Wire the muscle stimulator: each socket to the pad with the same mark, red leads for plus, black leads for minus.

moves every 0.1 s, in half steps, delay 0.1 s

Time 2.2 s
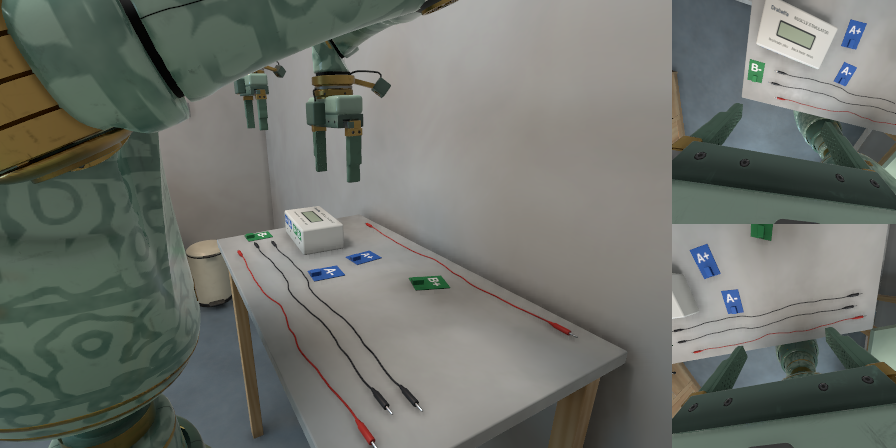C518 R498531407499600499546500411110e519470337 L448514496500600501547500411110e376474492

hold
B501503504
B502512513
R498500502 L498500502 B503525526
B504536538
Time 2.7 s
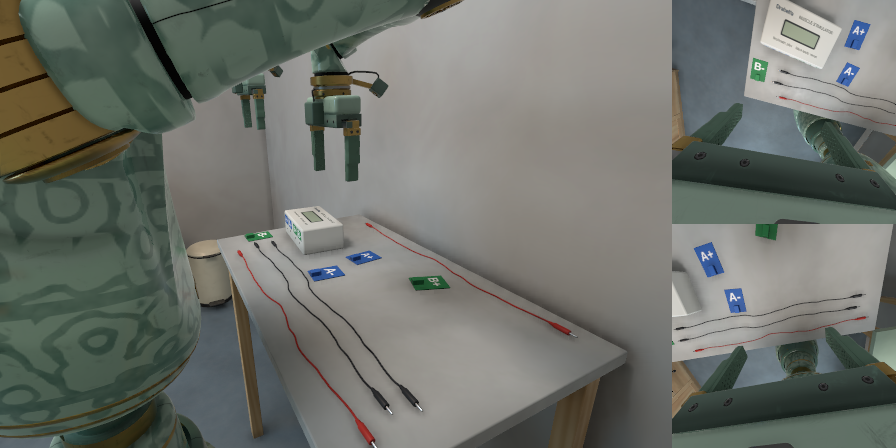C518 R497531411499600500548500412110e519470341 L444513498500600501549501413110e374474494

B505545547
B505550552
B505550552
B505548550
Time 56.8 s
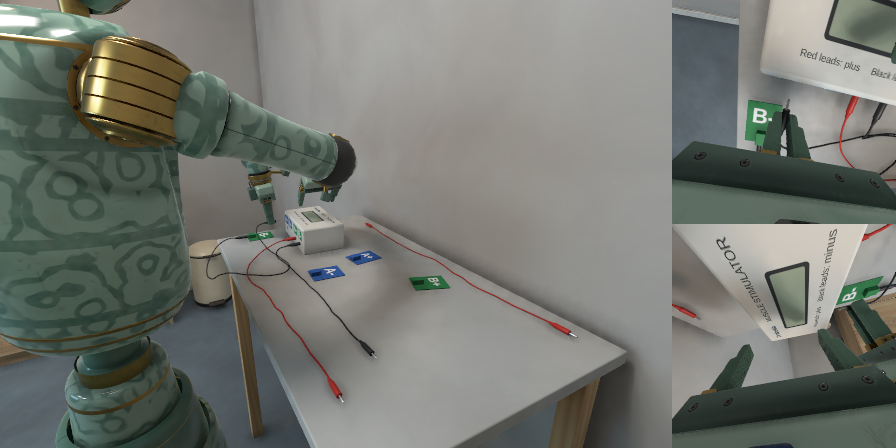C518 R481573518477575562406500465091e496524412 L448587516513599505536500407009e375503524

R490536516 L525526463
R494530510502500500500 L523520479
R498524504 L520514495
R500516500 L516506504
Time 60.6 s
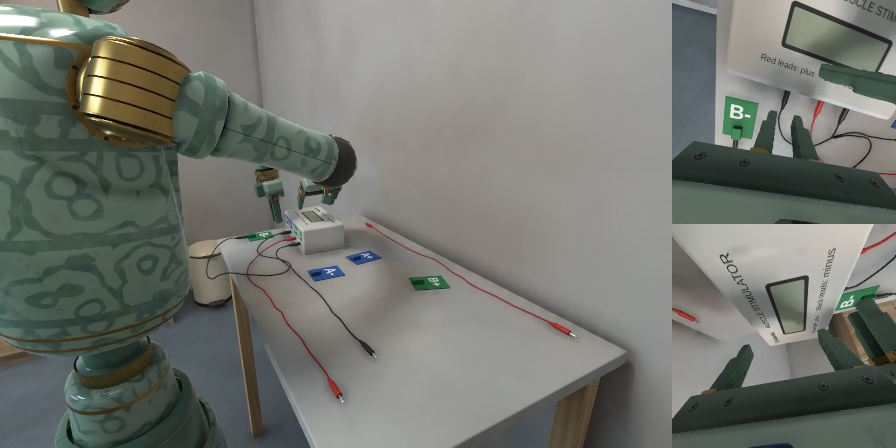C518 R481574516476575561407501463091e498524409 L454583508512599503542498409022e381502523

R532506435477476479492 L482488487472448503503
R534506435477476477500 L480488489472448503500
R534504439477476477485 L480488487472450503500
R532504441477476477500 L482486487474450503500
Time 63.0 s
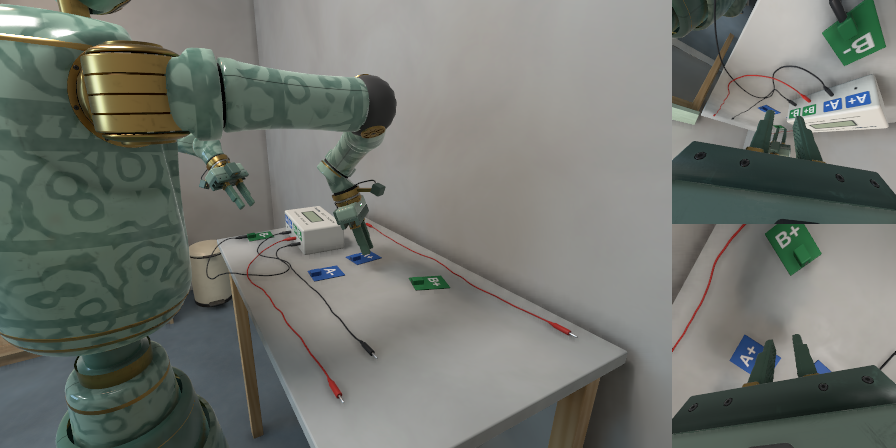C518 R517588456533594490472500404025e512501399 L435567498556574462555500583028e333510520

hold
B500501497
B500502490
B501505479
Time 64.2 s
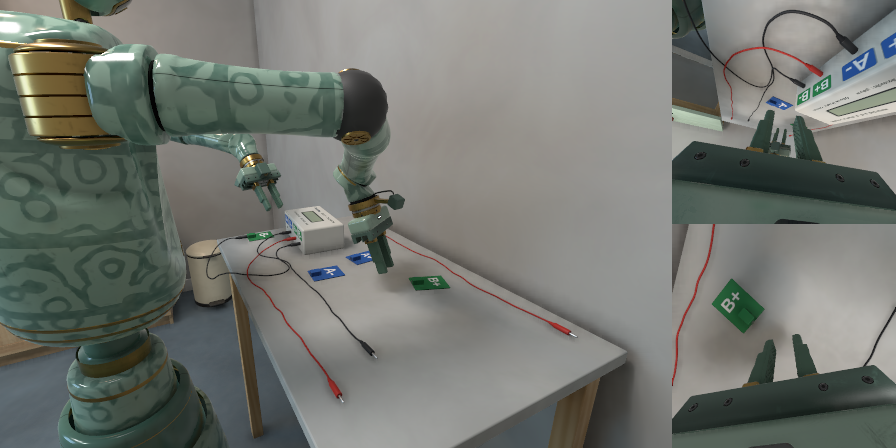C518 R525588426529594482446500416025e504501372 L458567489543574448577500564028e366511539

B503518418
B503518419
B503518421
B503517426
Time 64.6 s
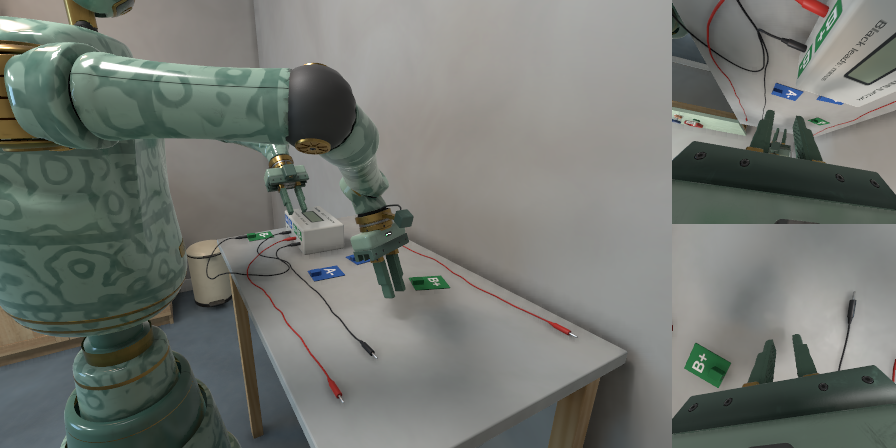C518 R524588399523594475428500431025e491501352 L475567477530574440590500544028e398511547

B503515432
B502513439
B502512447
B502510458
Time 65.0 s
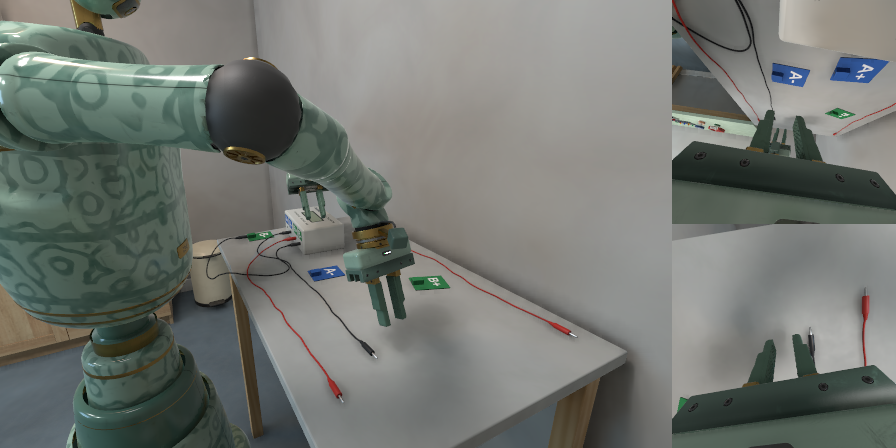C518 R520588380519594472417500445025e478501338 L485567465518574435596500527028e425511548

B501507468
B500504479
B500502491
hold
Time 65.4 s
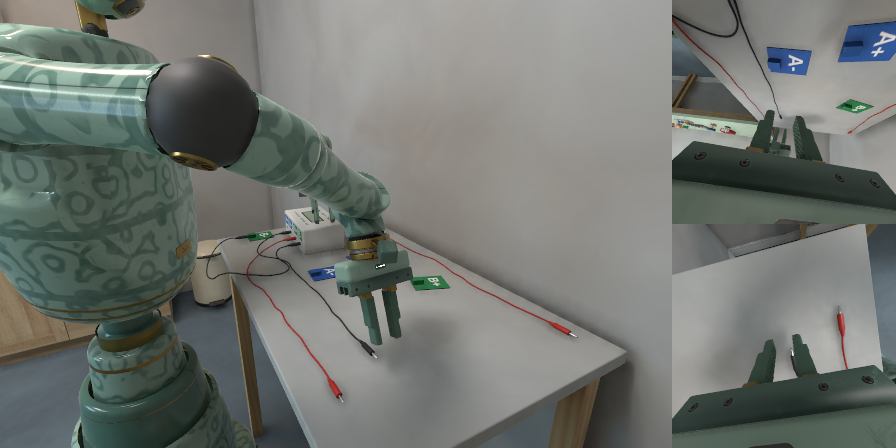C518 R515588368515594469410500456025e470501332 L491567456510574433599500516028e438511546

hold
hold
hold
R485504522500498500500
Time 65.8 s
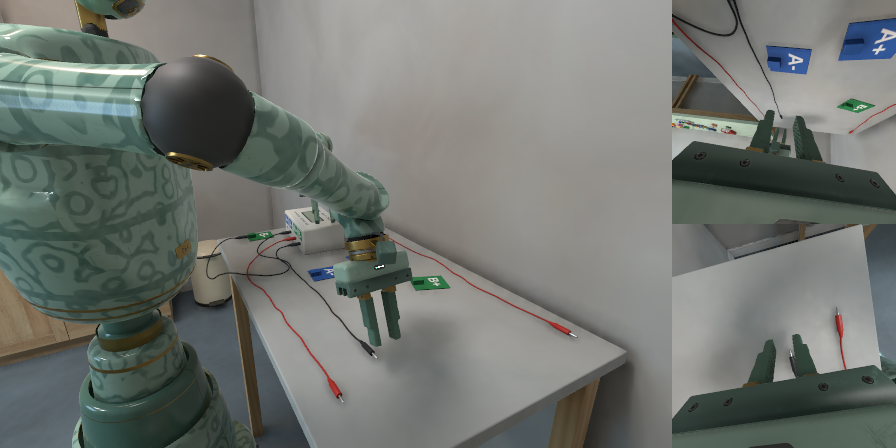C518 R515588367515594469410500456025e470501332 L491567456510574433599500515028e439511546

R473510545
R468512555500496500500
R471510549
R481504529
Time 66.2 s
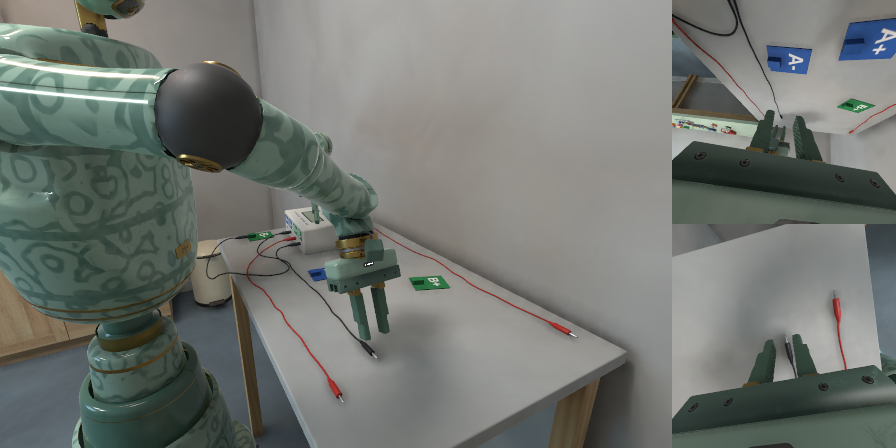C518 R511590375515594470411500454025e471502336 L491567456510574433599500515028e439511546

R492502512
hold
hold
R498516500500498500500
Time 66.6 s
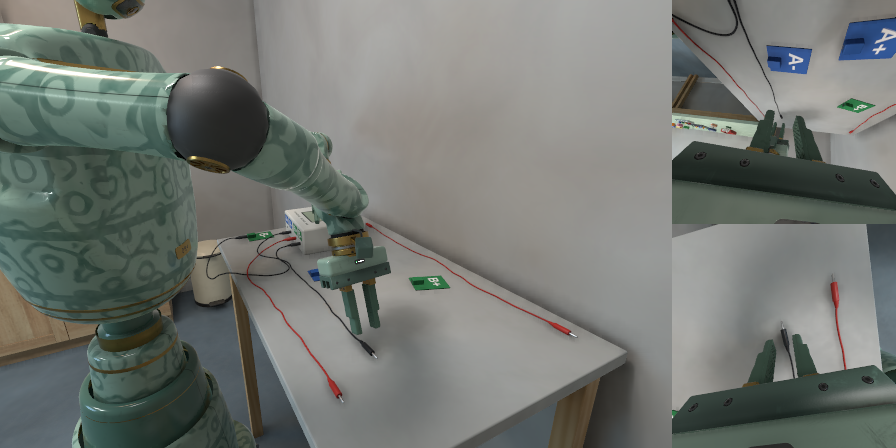C518 R509591379516594470411500454025e471503339 L491567456510574433599500515028e439511546

R498532498
R500536498
R502528500
R498524500
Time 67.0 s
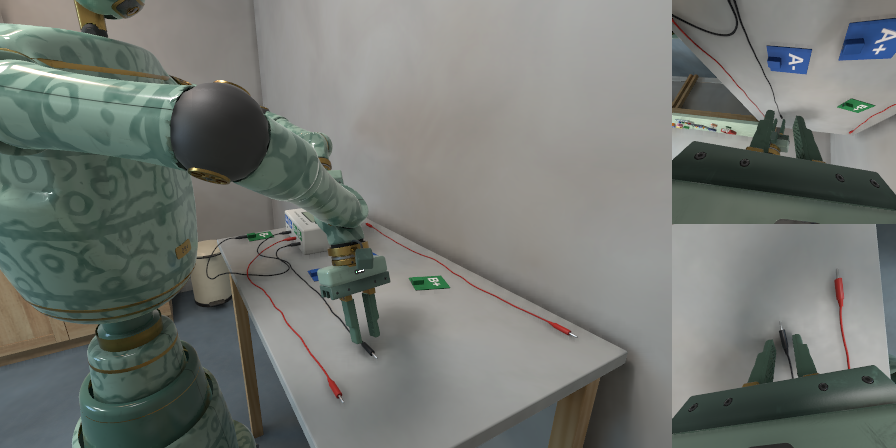C518 R509596378516594470412500453025e471506340 L491567456510574433599500515028e439511546

R498520500500500498500
R498514500
R500504500
hold
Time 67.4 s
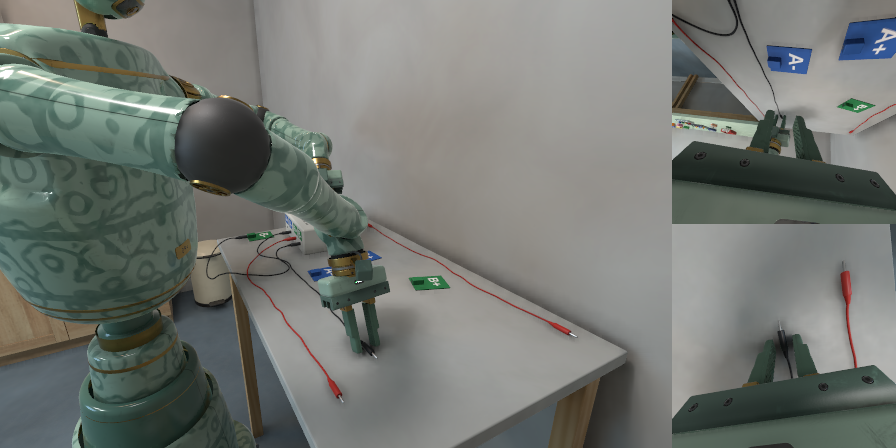C518 R509600379516594470412500453025e471509341 L491567456510574433599500515028e439510546

R500504500500500500494
hold
hold
hold
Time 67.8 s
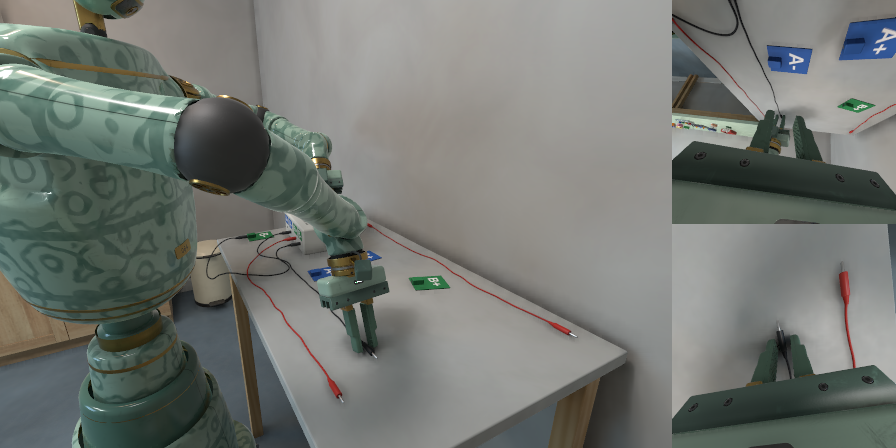C518 R508600378516594469412500453019e471509341 L491567456510574433599500515028e439511546

R502504500502500500481
hold
hold
hold
hold
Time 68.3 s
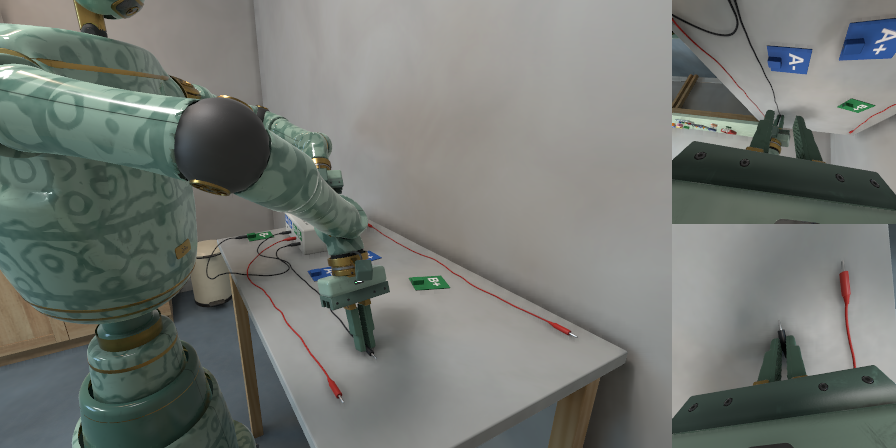C518 R508600379516594469412500453009e471509341 L491567456510574433599500515028e439511546

hold
R498478506500496498500 L500506500
R490454514500488498500 L502512500
R473448539500470500500 L500516500
R458460561500454502500 L500520500
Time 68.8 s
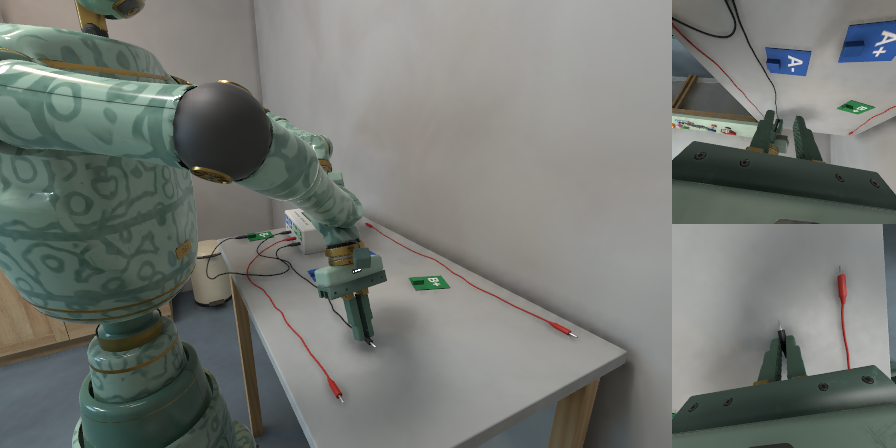C518 R507594381519594471415501448009e471506340 L491569456510574433599500515028e439511546

R452474571500446500500 L500524500
R454482569500444500500 L500528500
R454490565500442502500 L502530498502502500500
R454494565500442500500 L502532498
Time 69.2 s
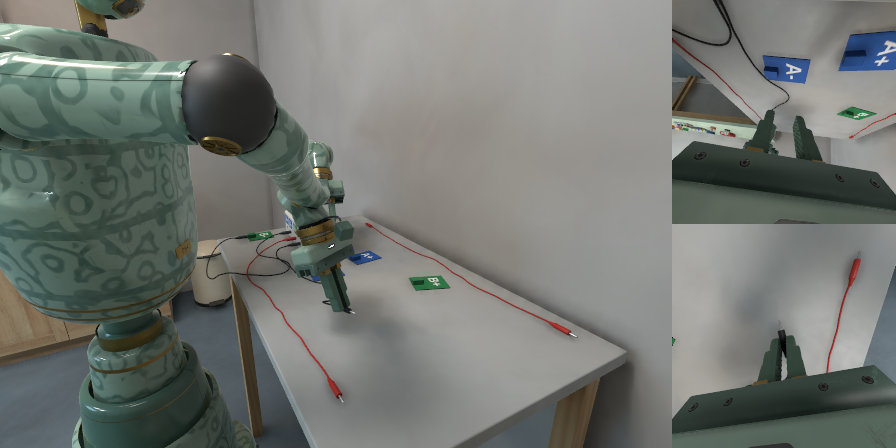C518 R499589393527594479437501422009e473499344 L492573456510574433599500515028e439513545

R454496565500442500500e505496528 L502532500
R454496567500442500500e503498530 L500532500
R454496567500442500500 L500530500
R452498567500442500500 L500528500
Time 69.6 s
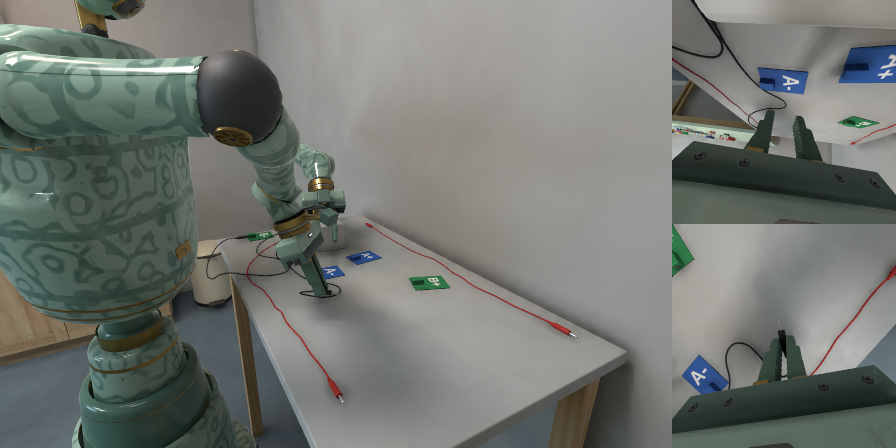C518 R488588409534594493479500402009e474498350 L492581456509574434599500514028e441516544

R450504570500442500500 L500524500
R450510570500444500500 L502518500
R452514565500450502500 L502514500
R460514555500460502500 L500512500
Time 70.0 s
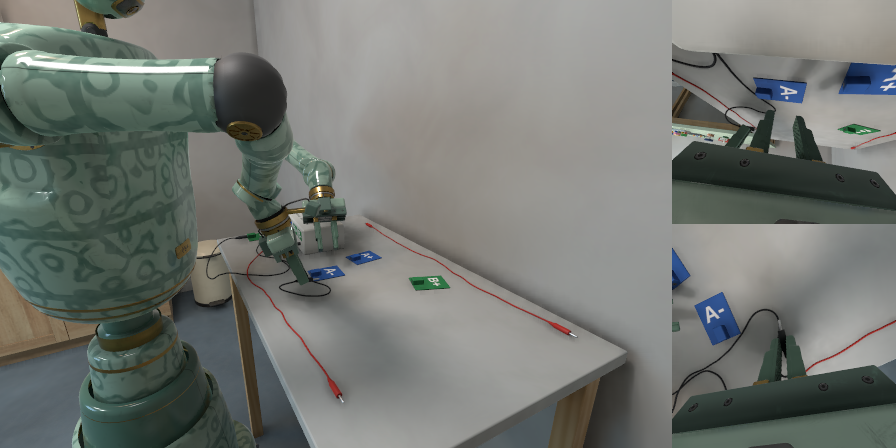C518 R478589423534594507521500402009e474497359 L493586456509574434599500514028e441518542

R477510533500476500500
hold
R498500500
hold
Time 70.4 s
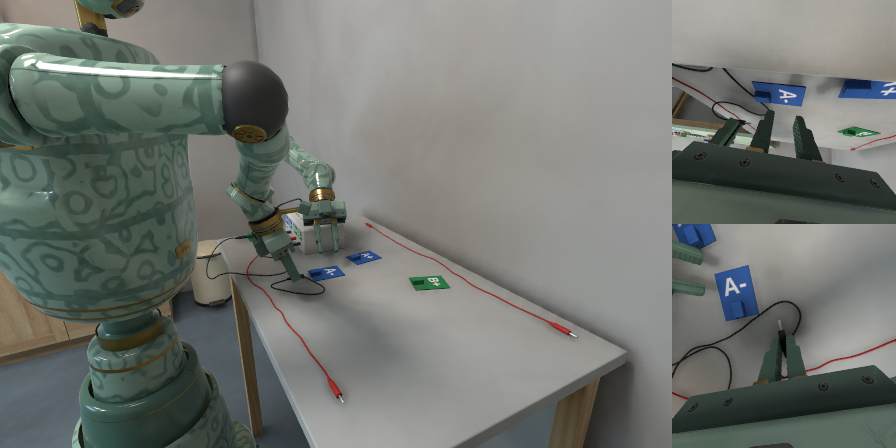C518 R474591429532594512535500406009e473499364 L493587456510574434599500514028e442519542

R498500502 L500502496
R493506522500502502500 L505512476500502500500
R485514542498502504500 L509526458
R480520557498500506500 L509538464
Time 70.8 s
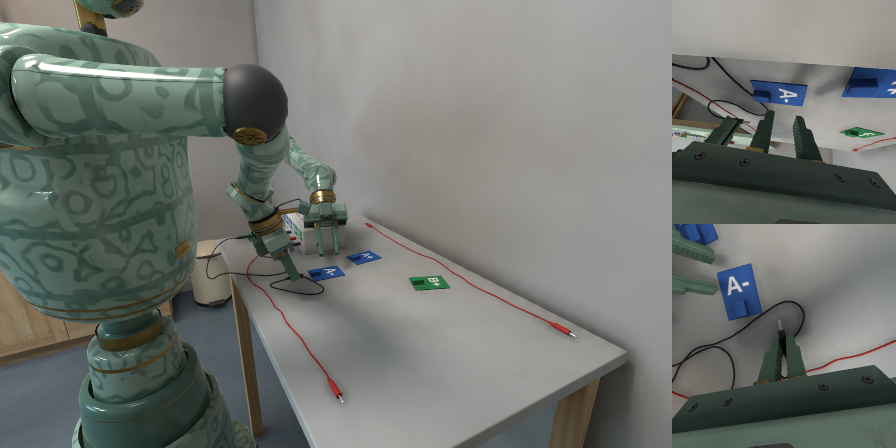C518 R473592430532594512534500406009e473499366 L493588454509574434599500514028e443520541

R480520561498500506500 L503542482
R488518552498502506500 L500538494
R499516538 L500530498
R509514520500500504500 L500516498
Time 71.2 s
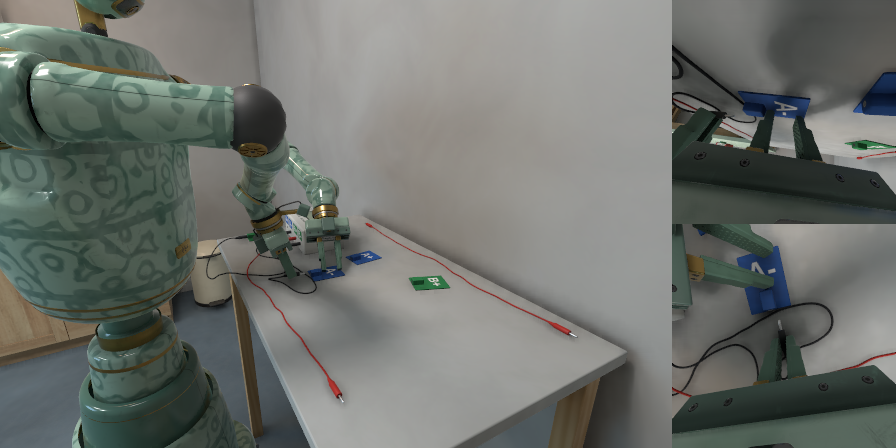C518 R470596442528596510533500406009e471504377 L494596449509574434599500514028e446526536

R512510510
R516506506 L500512500502500500500
R516502504500500498500
R514502504502500494500
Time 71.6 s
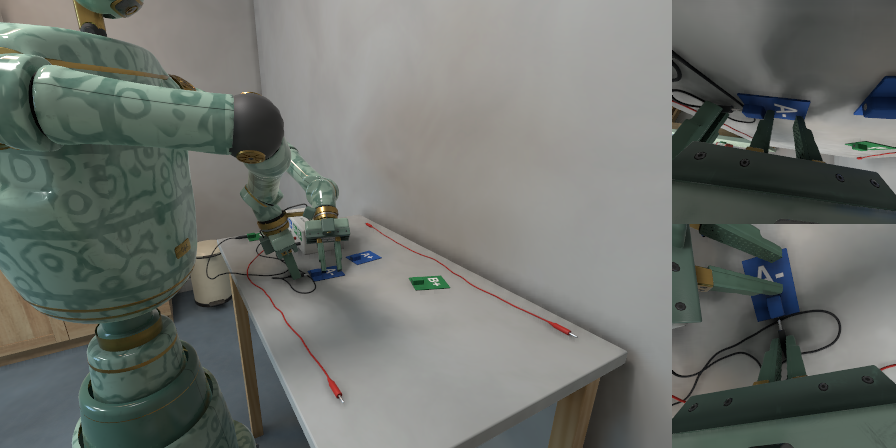C518 R472598445526596509533500406009e470507379 L494597449509574433599500514028e446526536

R514502504504500490500
R510502504
hold
hold
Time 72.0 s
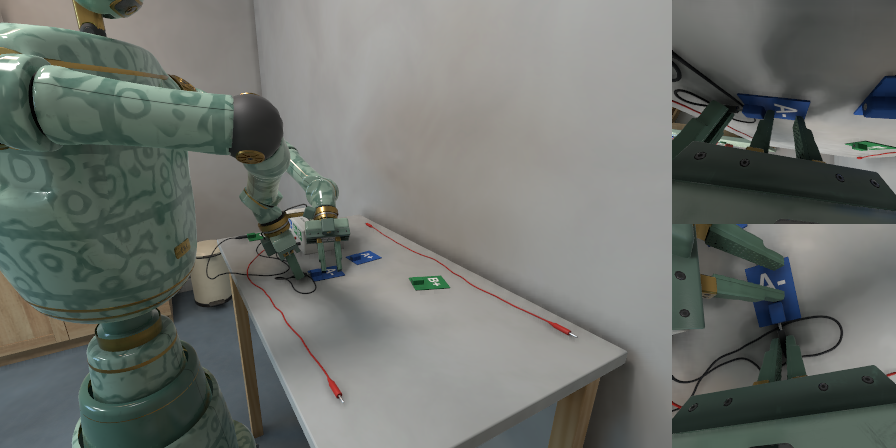C518 R474599446530595511533500406009e470507380 L494597449509574433599500514028e446526536

R512500502502500498500e502506496 L498512498
R516498504502500496500e502506496 L496512498
R520498505 L494512496
R522496507502500496500
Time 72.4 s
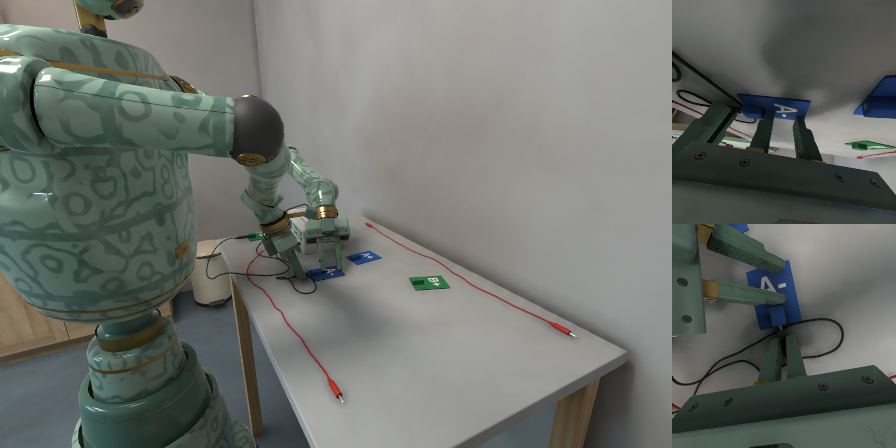C518 R475599446531594511534500406009e470508379 L494597449509574433599500514028e446526536

R524496507502500494500 L492512496
R524494509502500492500
R520494507 L490512496
hold
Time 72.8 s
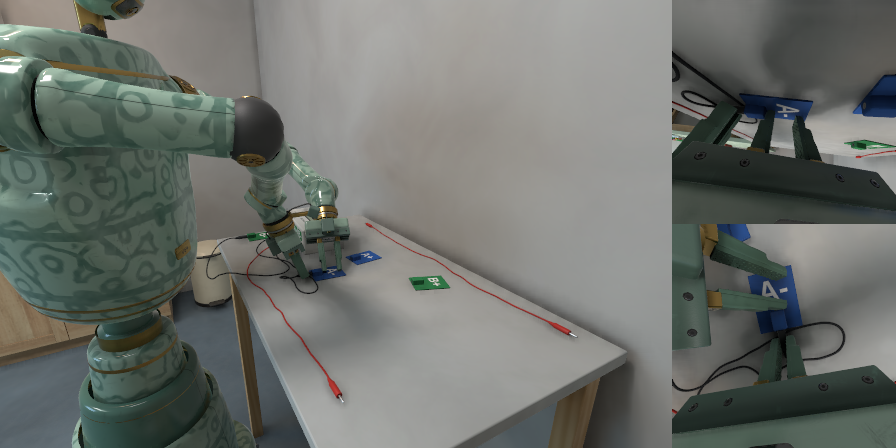C518 R477599447532594511533500406009e470508380 L495597449510574434599499514026e446526536

L488512494
R516494504504498494500
hold
hold
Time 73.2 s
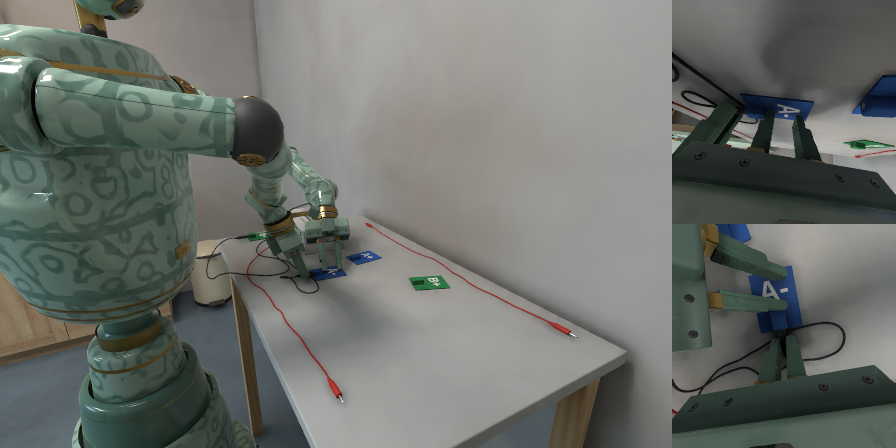C518 R477599447532594512534500406009e470508380 L495597449511574434599499514026e446526536

R506496500502502496500 L492512496
R498498498500504498500 L496512498
R496498498500504500500 L498512498
hold
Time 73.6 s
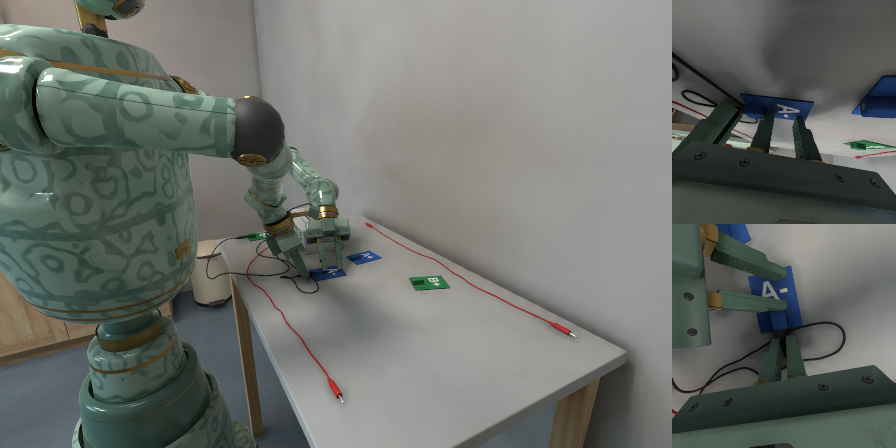C518 R477599447532594511533500405009e470508380 L495597449510574433599500514027e446526536

hold
R496498496500502500513
hold
hold
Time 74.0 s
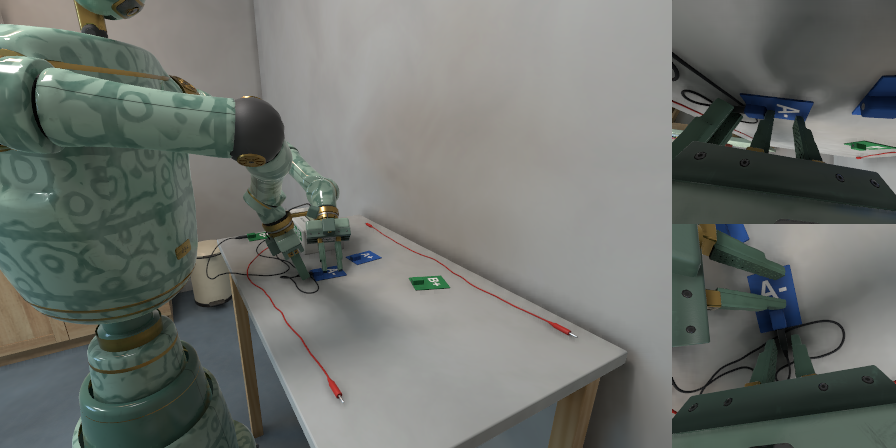C518 R477598447532594511531501405022e470508380 L495597449509574433599500514027e446526536

hold
R500498500 L498508500
R496488500 L498492500
R494474498 L500472504
R488450484500504500500 L496446516
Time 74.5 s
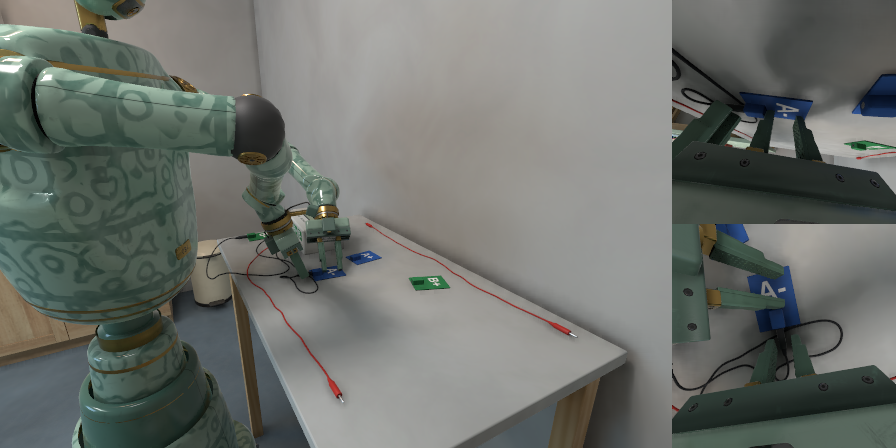C518 R476597447532594511531501405022e470507380 L495596449509574434599500514028e446526536

R483434466500510500500 L495432526
R498440434500524500500 L515426518
R515458406500540500500 L538428501e518468499
R527468391500550500500 L560436484500502500500e537476481
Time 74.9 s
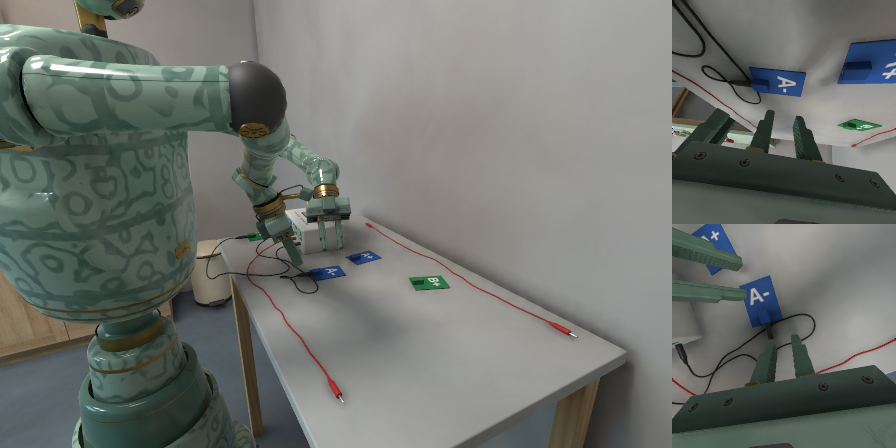C518 R474586440533594509524501403022e472498374 L495584453510574434599500514028e444519540

R529468387500552500500 L571442474500504500500
R529464389498554502500e503474412 L573446470
R527462389498554502500 L573448472500502500500
R527460389500554500500 L575448472
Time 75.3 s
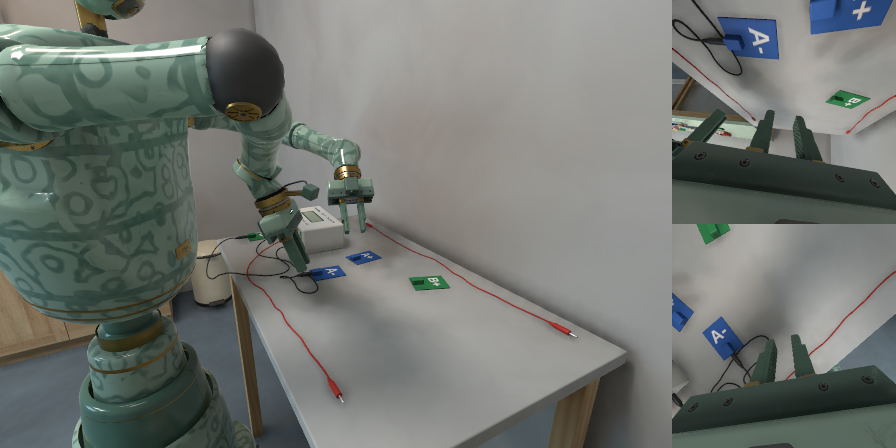C518 R481578415533594495483501401022e474492357 L511570448508575434599500512028e453516535

R527458391500554500503 L575448472500502500500
R525460391500556500500 L573448470500502500500
R525460391498556500500 L573450472500502498500
R525464389498556500500 L575452472500502498500
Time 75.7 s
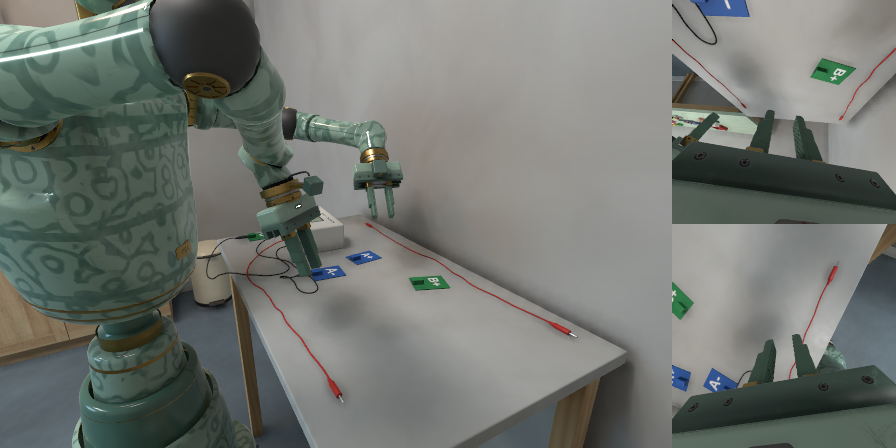C518 R487570392529594483447501415025e471486339 L526559442506574434600500510028e464513524

R525472389500554500500 L577458472500502498500
R525486387500554500500 L581476470500502500500
R523502391498550500500 L581496468500502500500
R521510405498542500500 L571508474502502498500
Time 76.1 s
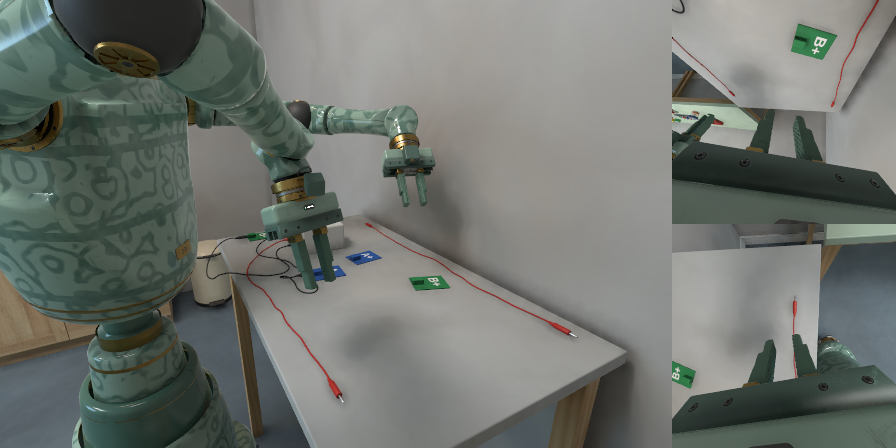C518 R491565372522594474421501438025e464482322 L541553437505574433600500508028e474508508

R516510425500532500500 L553510480
R507506458500518500500 L528508491500500498500
R502502486 L510504498
hold
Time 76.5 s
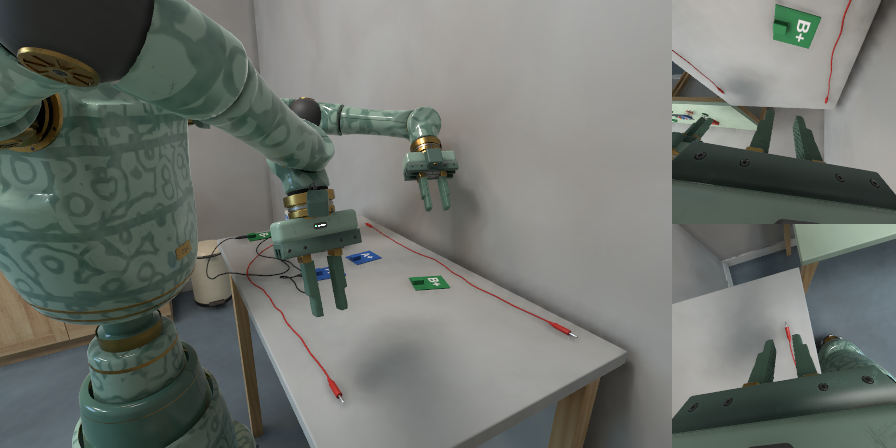C518 R495567356514594470409501458025e459484314 L552554432504574433600500506028e480507488

hold
R500500500
R500508500e502512500 L500510500e502508502
R500524500e506524500 L500526500e504524510
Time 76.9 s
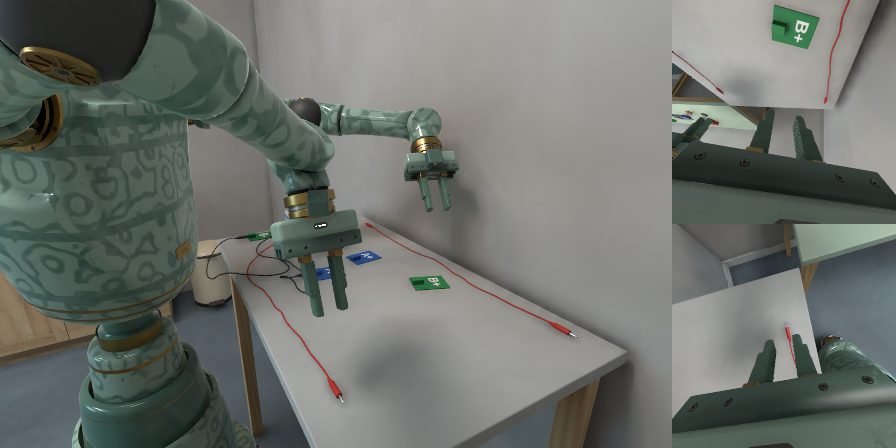C518 R495567356515594469409500458025e460484314 L552554432505574433600500507028e480507488

R500542500500500502500e512536500 L500544500e507542518
R500554500e514542502 L500556500500500502500e509552518
R500552502e514544500 L500552502e509552520
R498542500e512540498 L500542500e509546524
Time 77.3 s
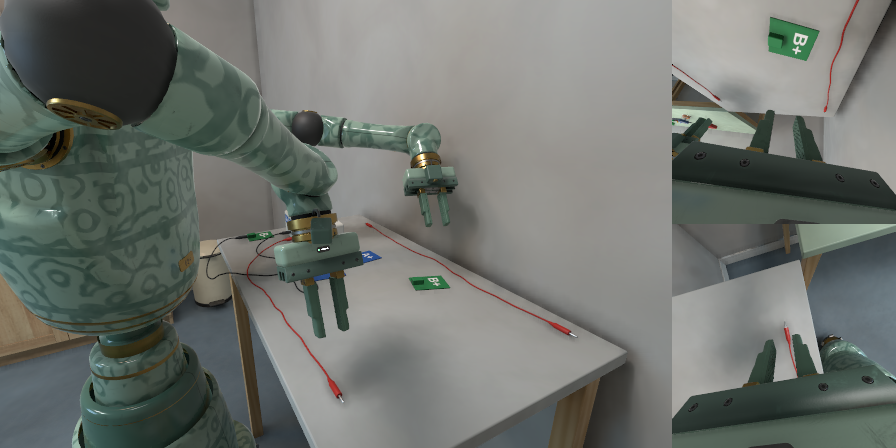C518 R495577356514594469409500458025e462491314 L553565432504574433600501507028e481515490

R498542500e512540498 L500540500e509546526
R498542500e514542498 L498542500e509550526
R500540500e512540498 L498540500e509548526
R498536500e512536496 L498536500e509546526
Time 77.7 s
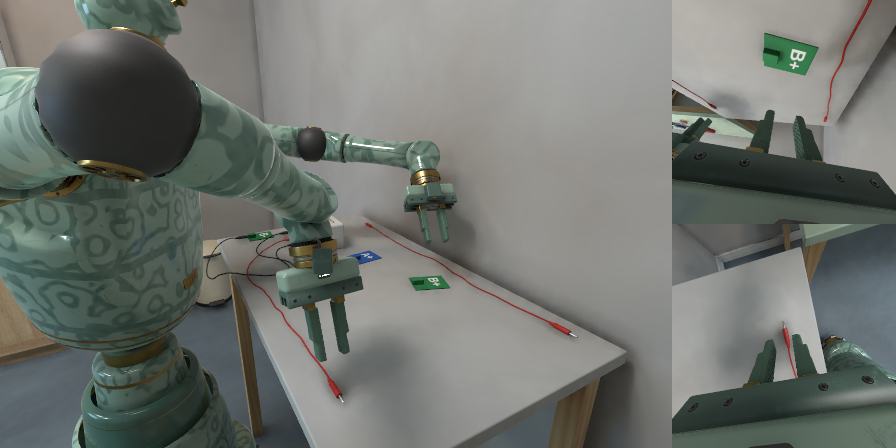C518 R495585356514594469409500458025e464499313 L553573432504574433600501507028e483525495

R498528500e510532496 L498526500e509542528
R498514500500500498500 L498510500500500498500e507526520
R500500500
hold
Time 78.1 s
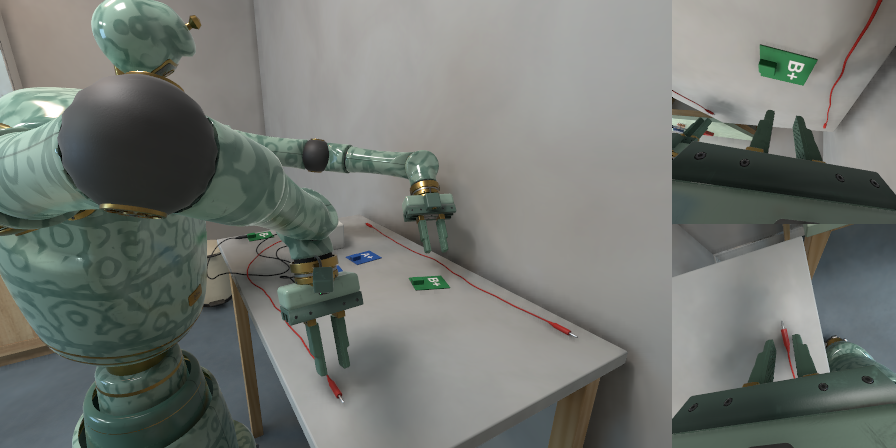C518 R495591356515594469409500458025e466506312 L553578432505575433600500507028e485533501

hold
hold
R500520500
R500536498498500502500
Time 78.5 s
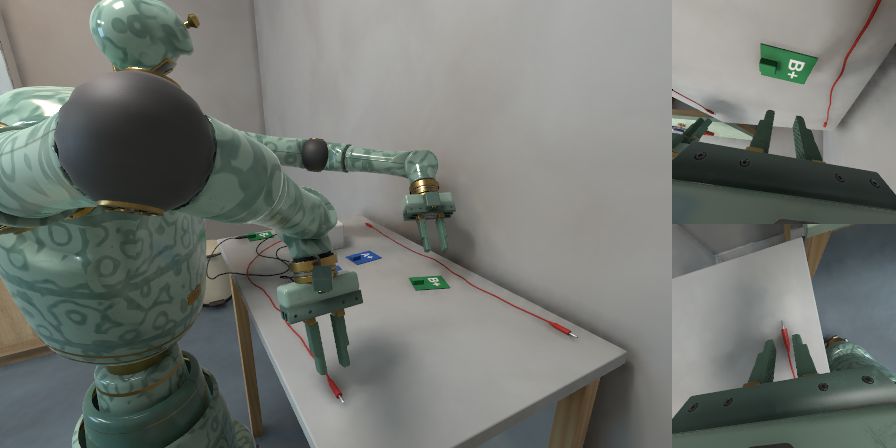C518 R495591356515594469409501458025e466505312 L553578432505574433600500507028e485533501

R500538496
R500530498
R498524500
R498520500 L498498500
